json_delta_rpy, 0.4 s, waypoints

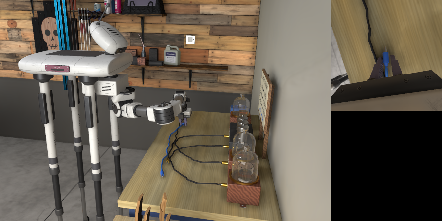R 552 232 16, 4 39 -92, 100 -10 1, 22. Base. Camera 822 -1597 728, -20 93 -32, 98 21 1

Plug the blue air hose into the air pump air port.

{"arm": {"position": {"x": -0.1, "y": -0.1, "z": 0.1}, "grip": 0.00}, "base": {"forward": -0.1, "left": 0.0, "turn_left": 0.0}}
